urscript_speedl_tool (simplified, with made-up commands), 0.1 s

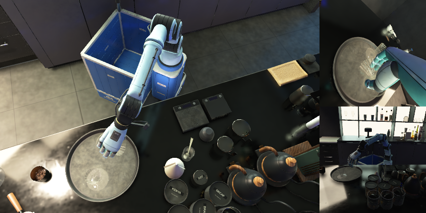R -173 1026 295, -24 97 11, -40 1 -92, 44, tips 18 24 148, 25 86 150, 5 86 149, -15 81 145, -33 83 130. Camera 1120, 3 90 44, 100 -4 0

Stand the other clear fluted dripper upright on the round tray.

speedl(in_tool([-0.017, 0.002, -0.024, 0.02, 0.68, 0.03]), a=5)
rq_move(190)
set_thumb([0.000, 0.000, 0.000])
set_index([0.000, 0.000, 0.000])
set_middle([0.000, 0.000, 0.000])
set_ring([0.000, 0.000, 0.000])
set_little([0.000, 0.000, 0.000])
